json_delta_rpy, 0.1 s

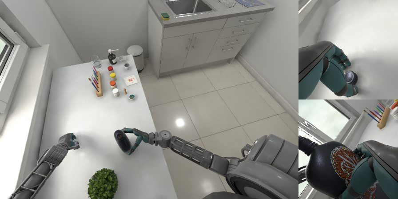R 403 -39 143, 13 99 -1, 99 -13 1, 96, tips 14 -12 122, 20 113 119, 3 112 123, -13 111 119. L 651 189 15, 0 0 -100, -99 17 0, 50, tips 15 -14 124, 21 -80 125, 4 -79 125, -13 -80 122. Base. Camera 210 -46 816, 38 -35 -85, -67 -74 0

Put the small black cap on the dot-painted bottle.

{"right": {"grip": 0.99}}
